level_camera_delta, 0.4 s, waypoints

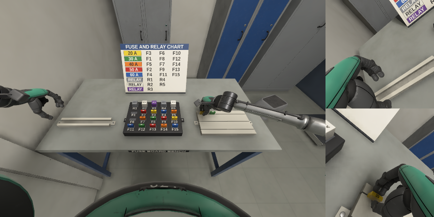R 229 510 399, 1 100 1, 1 -1 100, 15, tips 15 31 124, 24 61 125, 6 62 125, -10 41 66, -21 39 59. L -447 370 295, 0 100 0, -1 0 -100, 47, tips 15 -15 124, 24 -78 126, 7 -78 125, -10 -40 66, -22 -39 60. Base. Head 0 49. Camera 554, 0 77 64, 100 0 0

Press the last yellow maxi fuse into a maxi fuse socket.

R500504500500500500488t500505500i500492500m500495500r500499499l500500500 L500500500500500500501t500500500i500500500m500500500r500500499l500500500 B500500500
